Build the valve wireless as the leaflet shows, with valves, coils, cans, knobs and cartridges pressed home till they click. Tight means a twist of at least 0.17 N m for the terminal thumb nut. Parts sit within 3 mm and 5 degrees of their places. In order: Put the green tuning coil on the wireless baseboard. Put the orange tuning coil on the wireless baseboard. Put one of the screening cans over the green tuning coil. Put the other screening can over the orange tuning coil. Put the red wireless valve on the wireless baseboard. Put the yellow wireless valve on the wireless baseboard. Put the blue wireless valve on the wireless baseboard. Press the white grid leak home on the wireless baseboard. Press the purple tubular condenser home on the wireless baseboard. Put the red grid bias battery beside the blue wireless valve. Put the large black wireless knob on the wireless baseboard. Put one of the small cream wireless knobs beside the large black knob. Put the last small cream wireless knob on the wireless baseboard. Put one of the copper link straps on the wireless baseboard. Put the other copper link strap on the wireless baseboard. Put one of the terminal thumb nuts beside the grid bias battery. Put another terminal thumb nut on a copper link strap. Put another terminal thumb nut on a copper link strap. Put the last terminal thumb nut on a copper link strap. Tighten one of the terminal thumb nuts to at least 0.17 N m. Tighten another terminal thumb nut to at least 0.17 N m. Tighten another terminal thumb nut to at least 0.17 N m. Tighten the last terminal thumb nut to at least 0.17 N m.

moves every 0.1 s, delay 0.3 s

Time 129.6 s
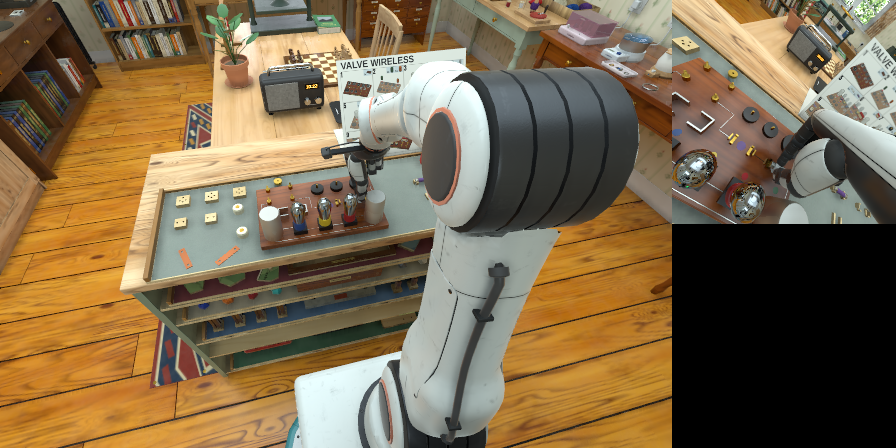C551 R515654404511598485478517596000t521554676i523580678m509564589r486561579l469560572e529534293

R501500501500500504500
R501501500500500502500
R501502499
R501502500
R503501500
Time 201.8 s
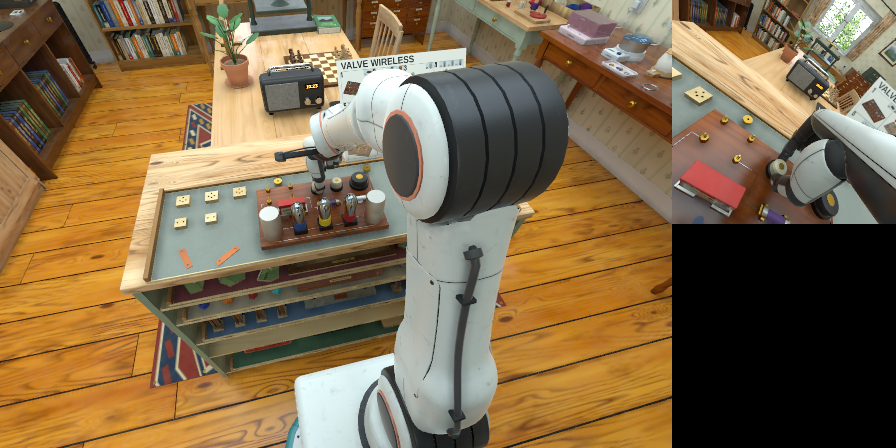C551 R485655414501600500477500597010t522544676i523586678m509564589r486561580l469559572e523536298

Rt501518495i502482494
Rt500505499i500495499
Rt500499500i500501500
Rt500499500i500501500
Rt500499500i500502500
Rt500498500i500502500
Rt500494500i500507500m500500503r501499502l500499502
Rt500494500i499508500m500497506r500499505l500497504
Rt500497500i499506500m500498511r500498505l500497507
Ri499502500m500500509r499498509l501499504
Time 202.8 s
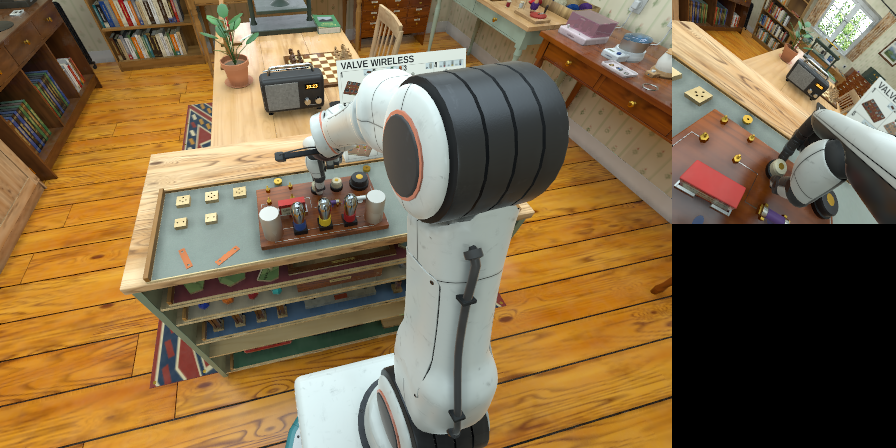C551 R485655414501600500477500597014t522541676i523589678m509564589r486561580l469559572e523536298

R500497499m500501506l501500502
R500490499499500500500m500500503r500499506l501500502
R500484498m500500503r500500503
R501483498m500500503r500500503l500500502
R501483499m500500503l500500502
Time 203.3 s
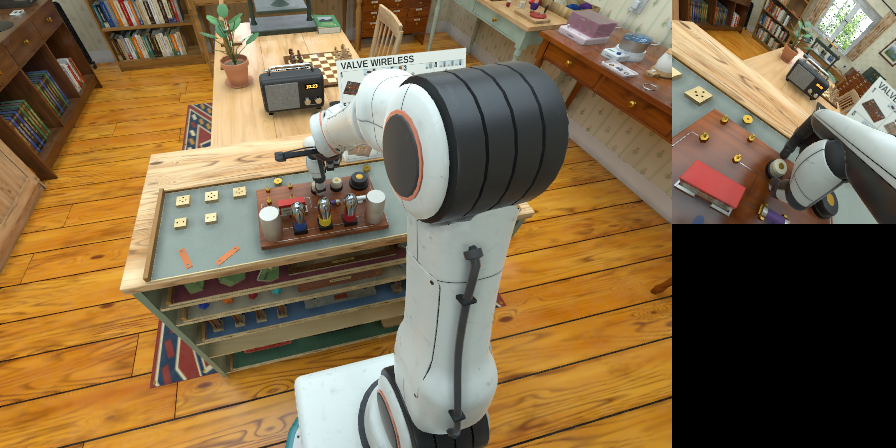C551 R485655414501600500477500597023t521536676i522597678m509563601r486557590l469556579e523536298

R501477500l500500502
R500472499l501500502
R500475499l501500502
R500482499
R501490499l500499501
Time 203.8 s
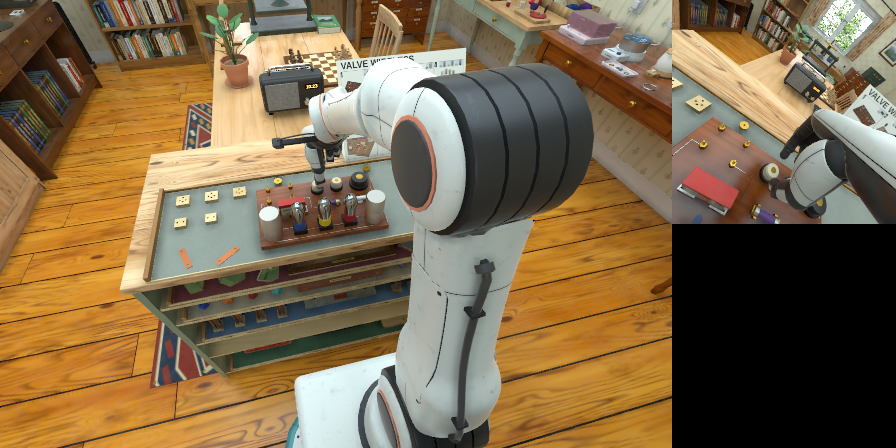C551 R485645414501600500477501597022t521536676i522597678m509562605r486557594l469556582e525534294

hold
hold
hold
Rt500498501i499503501
Rt499486503i498517503
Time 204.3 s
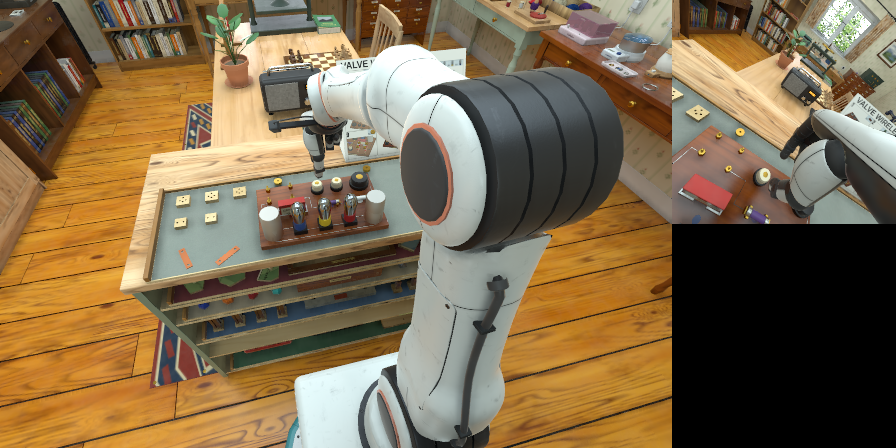C551 R485637413501600499477501597022t521536676i522597678m509562605r486557594l469555584e526534290

Rt499468502i499529502
Rt500459499i500541498
Rt501465496i501530496
Rt501479496i501519496
hold
hold
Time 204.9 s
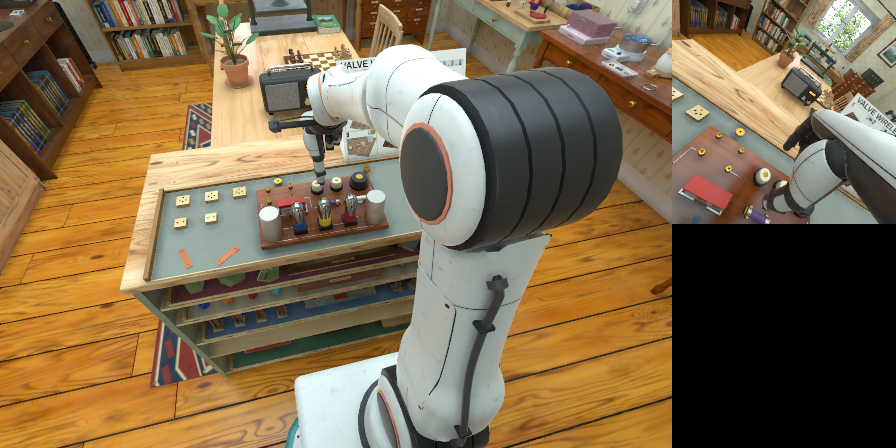C551 R485637413501600499477501597069t521505679i520629681m509562605r486557594l469555584e526534291

hold
hold
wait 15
R500497499t500505501i500497501
R500490498500498500500t500511502i500488502
R499482496500496500500t500515501i500483502
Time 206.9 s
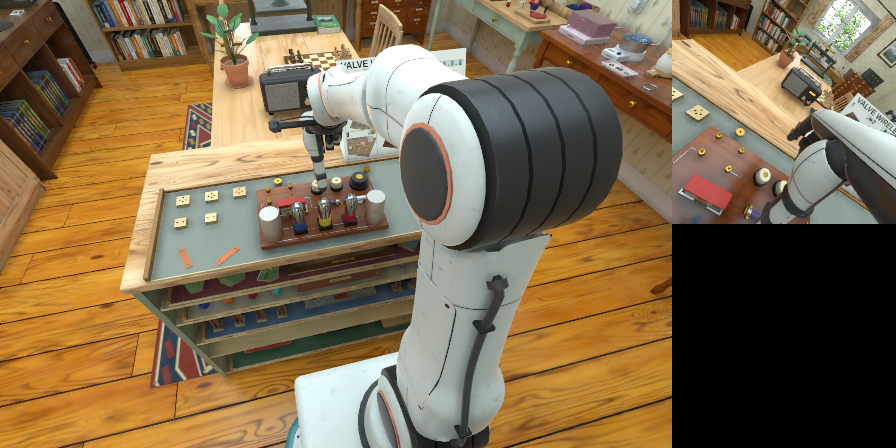C551 R485637413501600499477501597099t521484675i521648676m509562605r486557594l469555584e526534291

R497476489500495500500t500513500i500486500
R493475481500494500500t500510500i500490500
R487483470500492500500t500511500i500489500
R482494462500491501500t500513500i500488500
R479506458500491501500t500511500i500489500
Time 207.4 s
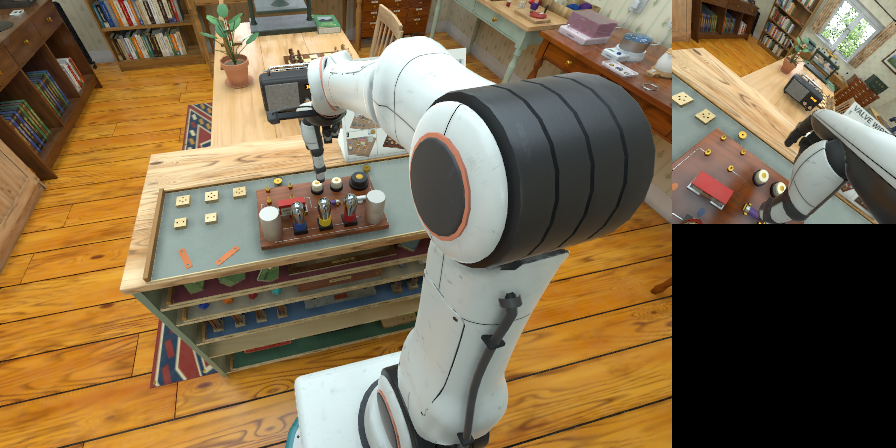C551 R484629410501600500471501596073t522502677i521630678m509562605r486557594l469555584e527533287

R476513457499490501500t500510499i500489492
R473518458499490501500t500509495i500488485
R472519461499490501500t500510488i502488480
R469520463499490501500t501509483i502490487
R466520466499490501500t500504490i502490494
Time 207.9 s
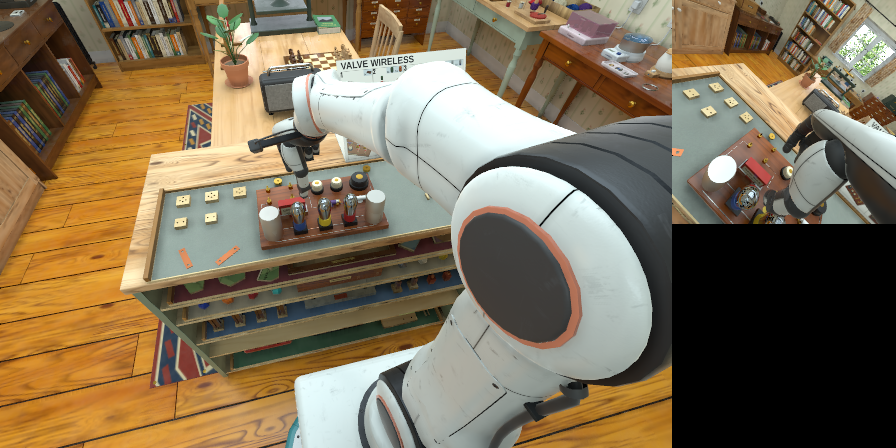C551 R473630389501600501454499589046t522519676i522610673m509562605r486557594l469555584e531531273

R462521469499490501500t501504490i501490499
R461522471499490501500t501509494i500494500
R460523474500489502500t502511495i501496500
R460525477500489502500t501509499i500498500
R464530480499490502500t501506500
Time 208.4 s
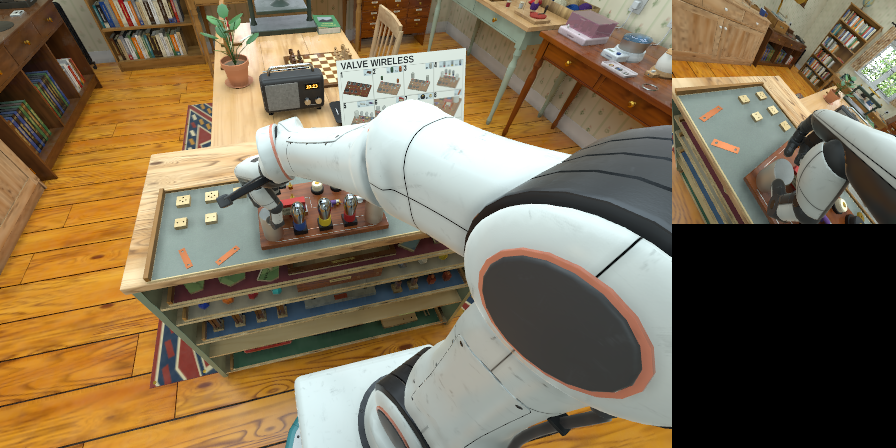C551 R454641371501600501438499579025t523531658i524592657m509562605r486557594l469555584e532531270

R469532483499491502500t500502500
R479529489500493502500t500502500
R490521494500495502500t500499499i500498499
R497513497t500502498i501495498m500500498r500500497l501501498
R499505499t500501500i500500499m500500501r500499500l501500500
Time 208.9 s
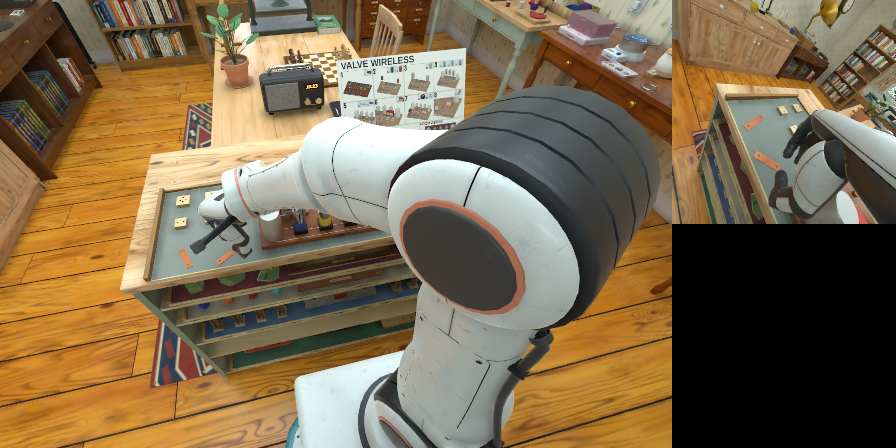C551 R436657359500600501425499566012t524542655i525590657m509562605r486557594l469555584e523532279

R500501500i500501500r500500501
hold
hold
hold
R499503502t500501499i500499500m500500499
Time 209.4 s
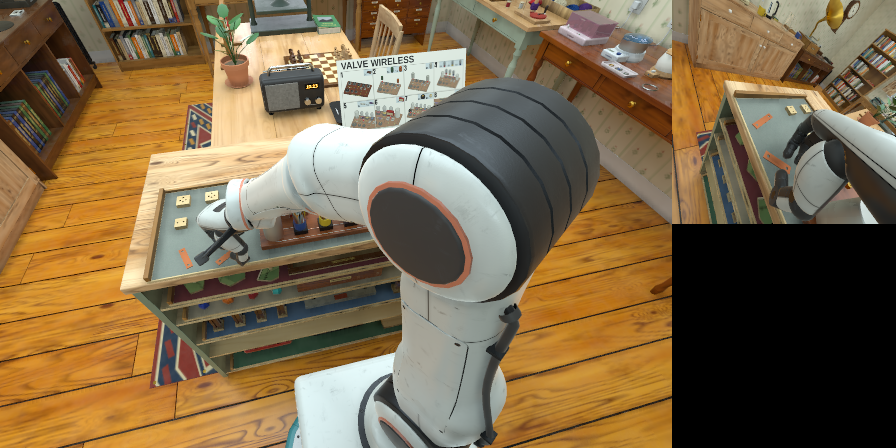C551 R434662359499600501423498563010t524544655i525589656m509562606r486557594l470555584e519533283

R497507505t500505498i500496499m500500497r500500497l500501498
R495509507t500502500i500499500m499500500r500500499l500501500
R495509506t501505498i501495498m500500498r500500497l500500498
R498509503t500499500i500499500m500500501r500500501l500500501
R500508501t500503499i500496499m500500498r500500499l500500499
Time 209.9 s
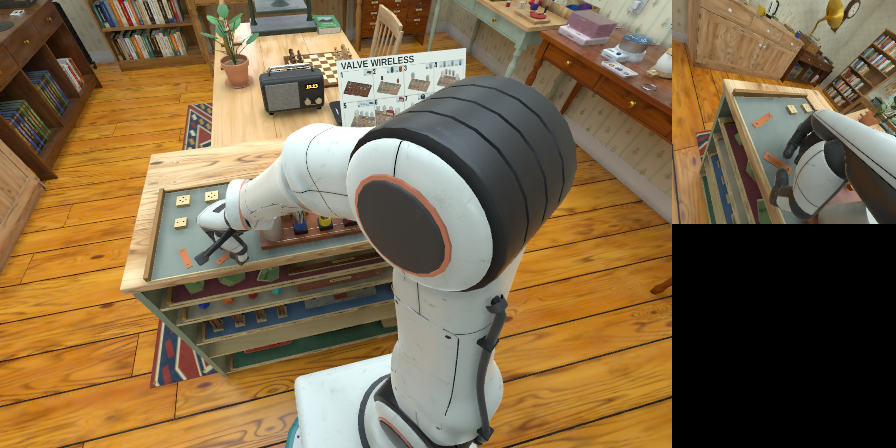C551 R433665360499600501423498563007t524546654i525587656m509562604r486557593l470556583e518533285

R501504500t499498502i499502502m500500502r500500502l500500502
hold
Rt500497502i499504502
Rl501500500
Rt500502501i500499502
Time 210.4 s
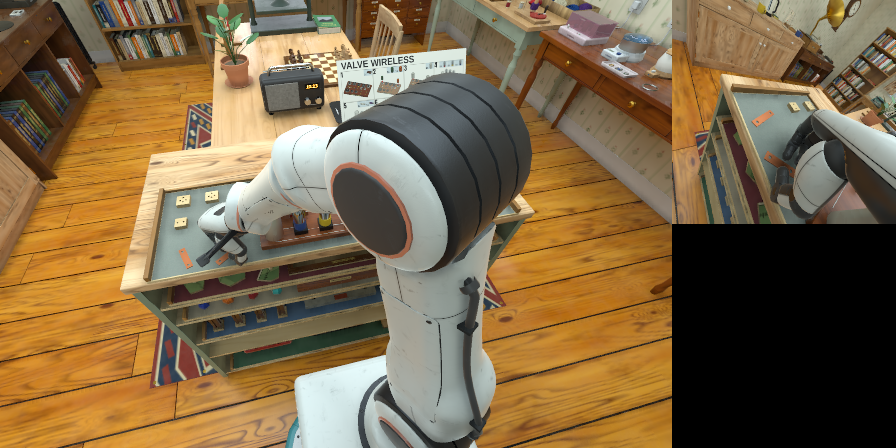C551 R431669362499600501423498563003t524548654i525585655m509561604r486557593l469556584e514535289

Rt500505500i500496501
hold
Rt500504500i501495500
Rt500503500i501495500
Rt500499499i500499499
Rt500502498i500497498m500500497r500500497l500500498
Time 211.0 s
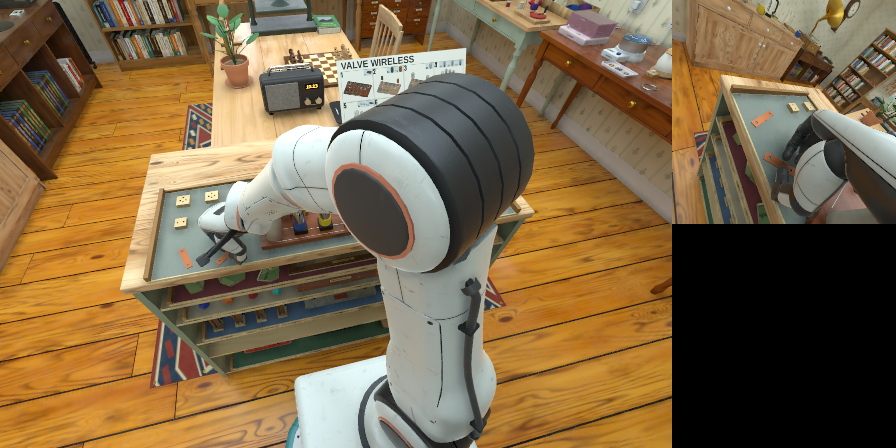C551 R431668362498600501423498564000t524551654i525583656m509562605r486557594l470556584e514535289

Rt501504497i501496497m500499495r500500496l501500496
R501499499i501496499r500500496
R501493502500497500500m500500495r500500496l501501496
R500485508500494500500m500500495r500500496l501501496
R499480523500490500500t500505498i500495498r500500496
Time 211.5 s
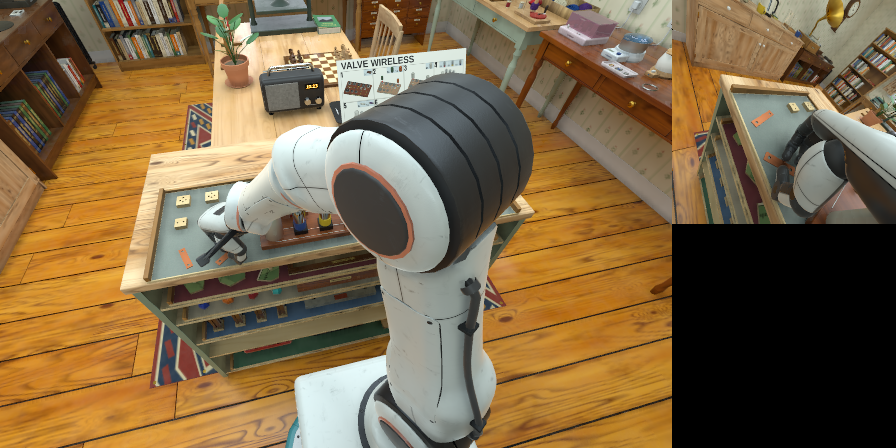C551 R431668362498600501423498564000t524551654i526582656m509561602r486557591l470556582e514535289

R498482537500486500500m500500496r499501496l500501497
R499485547500483501500m500500496r499501496l500501497
R502488551500482501500
R509489551500482501500m500501497r500501497l500501497
R516489549500482501500
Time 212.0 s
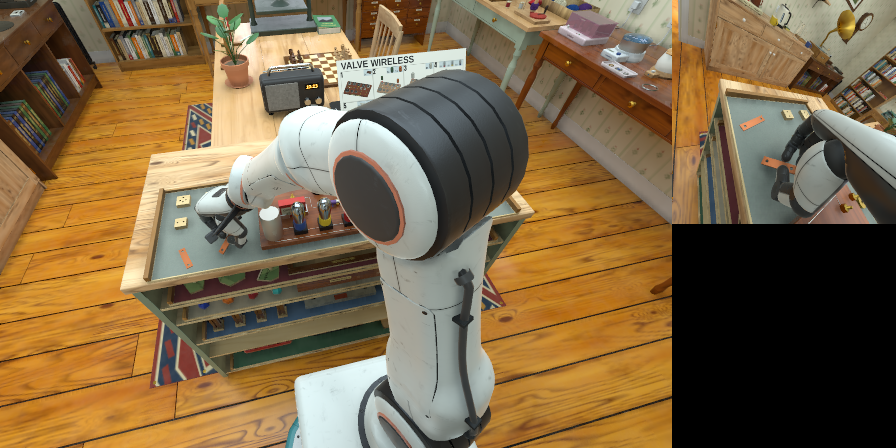C551 R430662371499600501414498551000t525551654i526582657m509561595r486557585l470557577e514536293

R527488544500482501500m500502498r500502498l500501498
R536489538500482501500
R544490529500483501500m500502498r499502499
R548491522499483501500
R549492517499483500500
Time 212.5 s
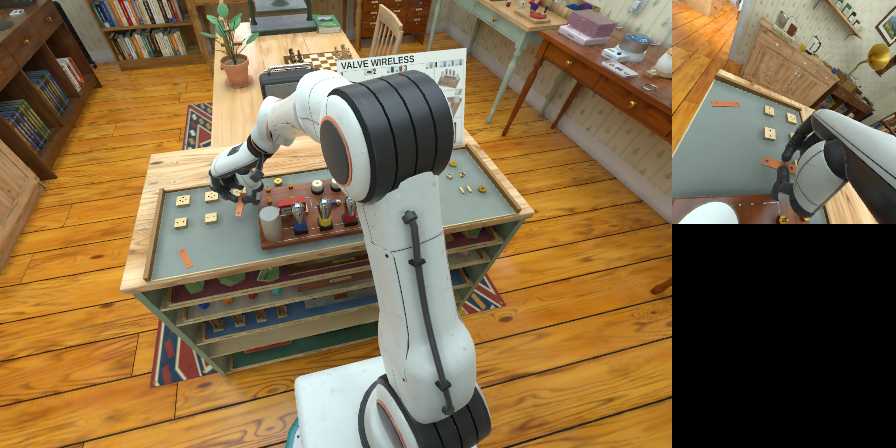C551 R436656398498600501402498518000t524551654i526582657m509562591r486558581l469559573e512545313

R546496513499484499500
R534503507499488499500t500503499i500497499r500501499
R520509503499492499500t500502500i500498500
R508509501t500500502i500499502m499497517r500497514l501496512
Rt500501502i500498502
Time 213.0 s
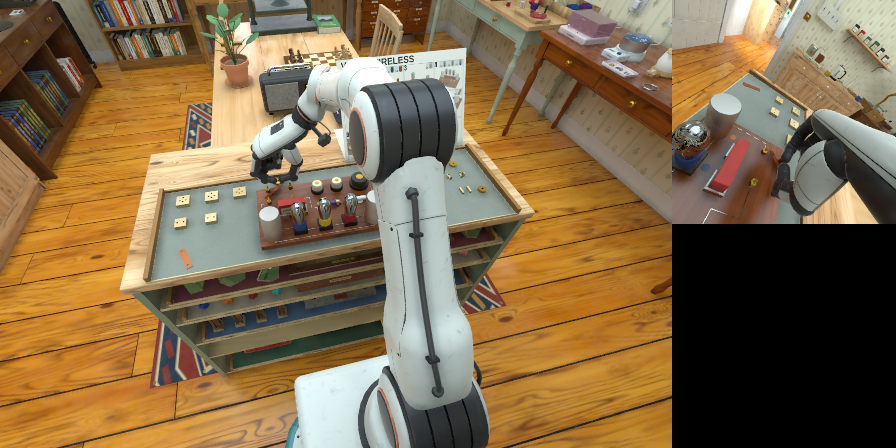C551 R460651410496600500401496485000t525555652i526578655m509564589r486560580l469559572e519552326

Rt499502502i500497502l501498510
R501499499500500500500t500500501i500501500m500501503r500500503
R498496499t500493500i499508499m500501501
R494492497501500498500t500486502i498513499
R484494494501500495500t500489500
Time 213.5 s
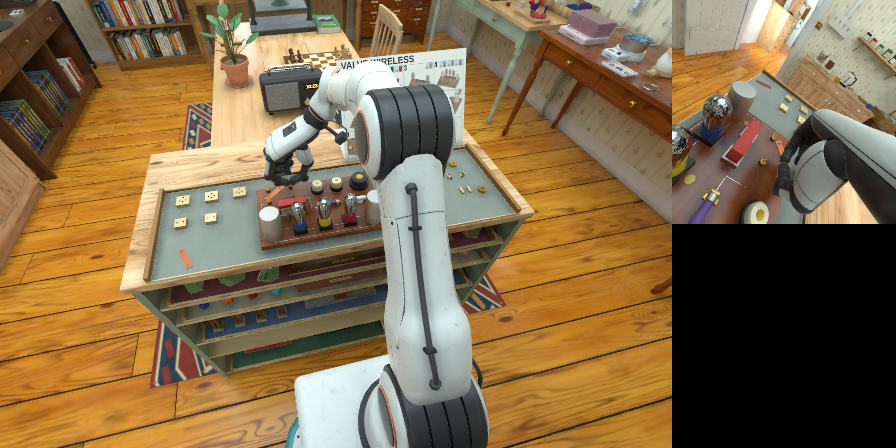C551 R465655412496600499403496478000t525557655i526576657m509561605r486557593l470555584e520555330

R474502491501500494500
R469510491502500494500
R471514490502500493500
R479515492502500495500
R489516496501500498500
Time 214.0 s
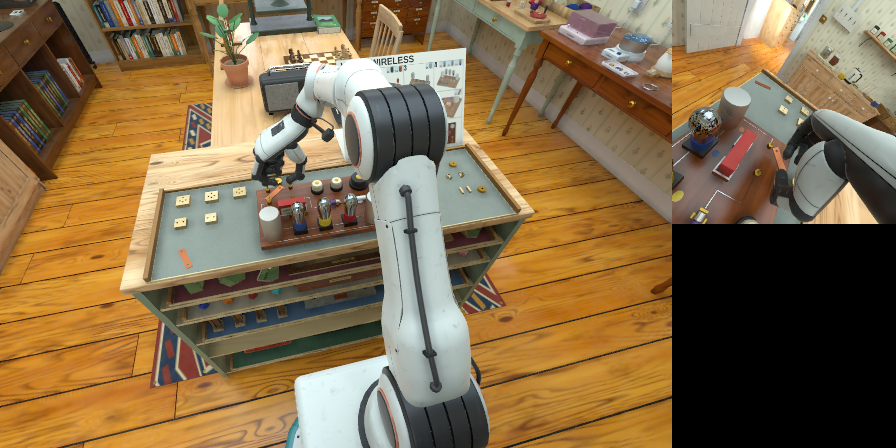C551 R459653410502600500403502478010t524544655i525589657m509562606r486557594l470555585e516555328

R498513499501500499500
R501509499
R501505499
R502503499
Ri500502501
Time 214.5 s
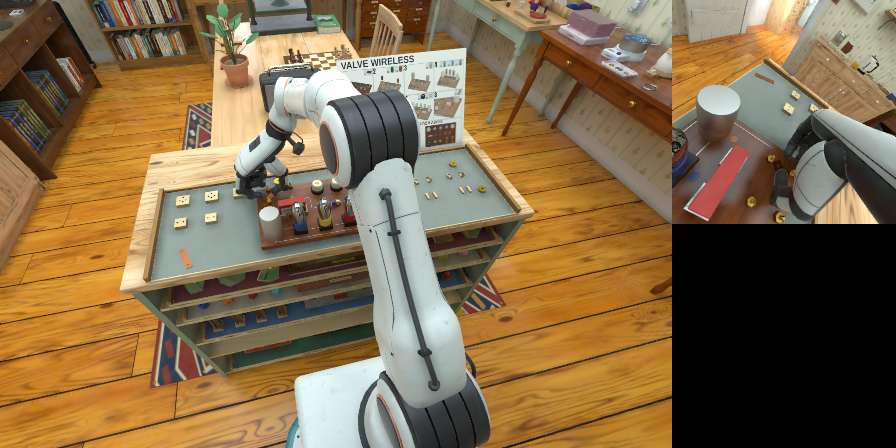C551 R450662407511599502403511478010t525544655i525589657m509562606r486557594l470555585e510557328

hold
hold
R502502499500499501500i499502502
R503501499500499502500
R505501499499500502500
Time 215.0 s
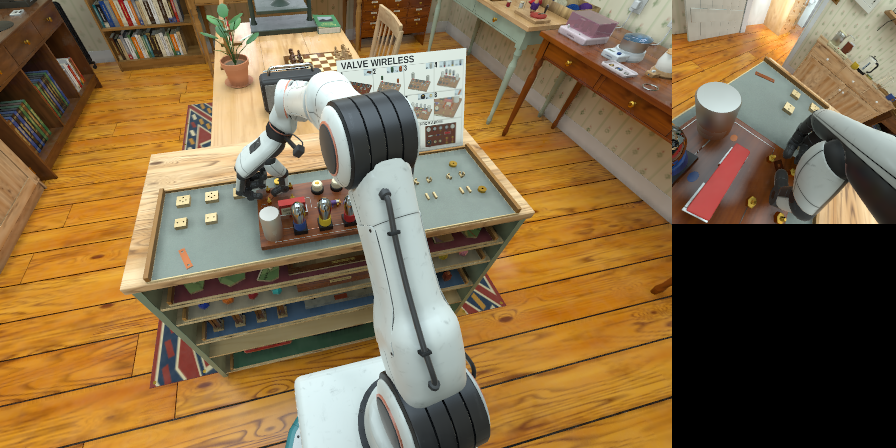C551 R449663407510599502403510478010t525544655i525588655m509562606r486557594l470555585e510557328

R507501500i499502502
R510501501
R512501502
R513502502
R513502501
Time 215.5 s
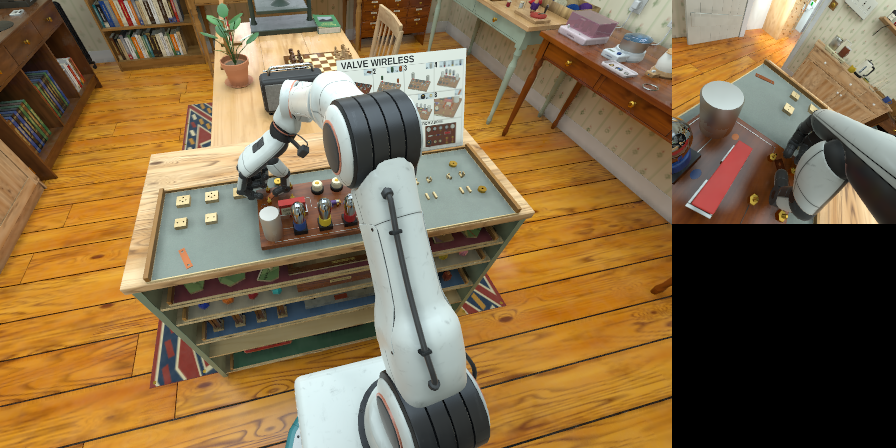C551 R450663407507600501403507477011t525544655i525590656m509562606r486557594l470555585e511557329

R513502501
R513502502
R513502502
R512502501
R509498501500500500500i500500501
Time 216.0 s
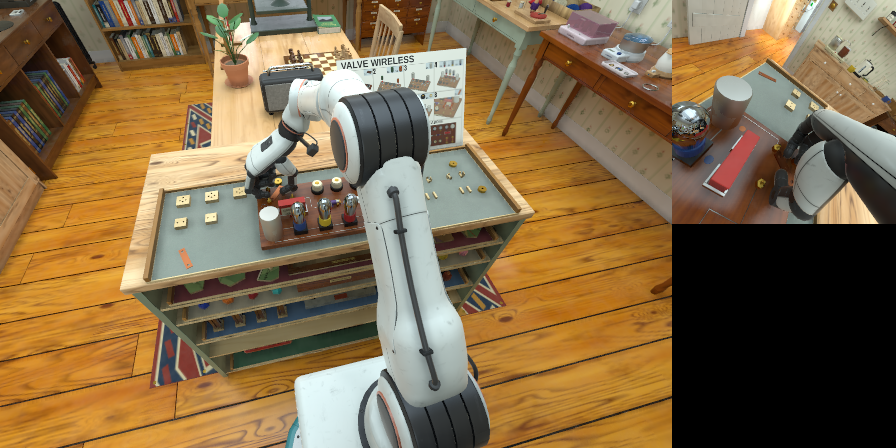C551 R456662408507600501403507477011t525544655i525590657m509562606r486557594l470555585e513556329

R507493501500500502500
R506488502499500505500
R507486502499500508500i500499499
R506490502499500508500
hold
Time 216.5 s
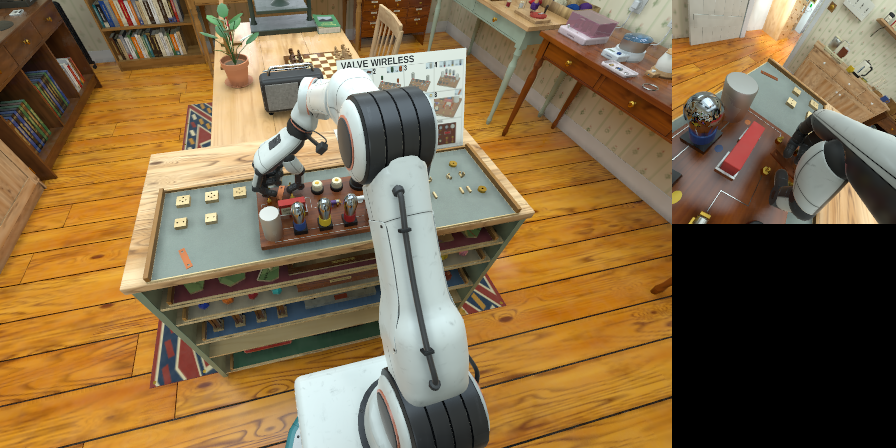C551 R460661409506600501403506478011t525544655i525591658m509562606r486557594l470555585e515556329

R501499499
hold
hold
hold
hold
